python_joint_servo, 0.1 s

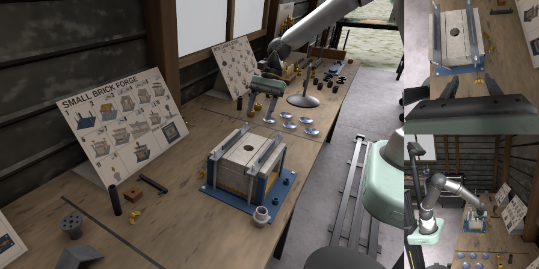R joints 47 33 52 115 6 42 -91, 497 69 166, 3 49 -87, 100 -6 0, 61. Torso joints 516. Base. Camera 246 837 556, 45 -72 -52, -85 -53 0
arm.servo_j([0.814, 0.572, 0.910, 2.005, 0.101, 0.728, -1.587])
arm.gripper.move(0.061)
torso.move(0.516)
base.move(0.000, 0.000, 0.000)

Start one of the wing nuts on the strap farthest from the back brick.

arm.servo_j([0.857, 0.716, 0.884, 1.950, 0.086, 0.715, -1.679])
